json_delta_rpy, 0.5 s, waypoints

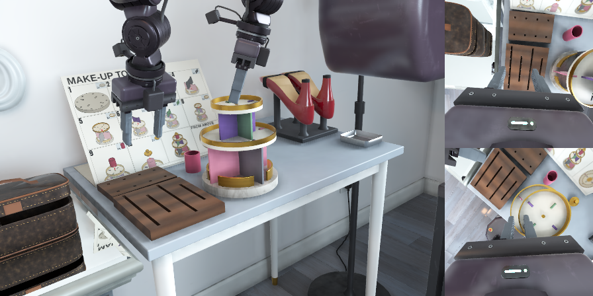R 376 123 226, 19 24 -95, 79 -61 0, 20. L 405 326 175, 33 3 -94, 10 -99 0, 56. Base. Camera -330 567 389, 82 -47 -32, -51 -86 -6

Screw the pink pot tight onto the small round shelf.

{"right": {"position": {"x": 5.2, "y": -108.0, "z": 0.0}, "rotation": {"roll": 0.5, "pitch": -0.4, "yaw": -19.5}}, "left": {"position": {"x": 49.8, "y": -53.1, "z": -10.0}, "rotation": {"roll": -0.6, "pitch": 5.5, "yaw": 42.8}}, "base": {"forward": 0.5, "left": -0.6, "turn_left": 0.0}}
